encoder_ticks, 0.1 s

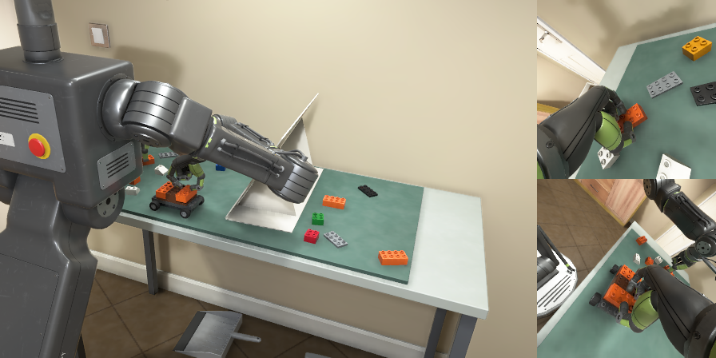R joints 45 44 -63 113 80 -64 -37, 365 -79 75, 1 0 -100, -4 100 0, 11, tips 18 28 107, 18 65 108, 7 44 66, -10 43 58, -22 40 53. L joints 42 21 -49 80 7 -95 85, 566 210 27, -1 0 -100, -65 -76 1, 7, tips 18 -31 106, 18 -63 107, 6 -43 69, -10 -41 61, -21 -40 55. Torso joints 459. Base. Camera -619 -677 693, 84 30 -45, 36 -93 4
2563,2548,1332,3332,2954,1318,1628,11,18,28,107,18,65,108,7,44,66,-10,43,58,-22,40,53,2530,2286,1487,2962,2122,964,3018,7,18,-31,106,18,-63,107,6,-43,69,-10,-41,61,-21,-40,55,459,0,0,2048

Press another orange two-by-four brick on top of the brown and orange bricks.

2565,2544,1331,3329,2953,1317,1629,4,18,33,107,18,60,108,6,43,74,-10,40,66,-21,39,60,2530,2285,1487,2961,2122,964,3018,3,18,-33,105,19,-60,106,6,-43,66,-10,-40,59,-21,-40,53,459,0,0,2048
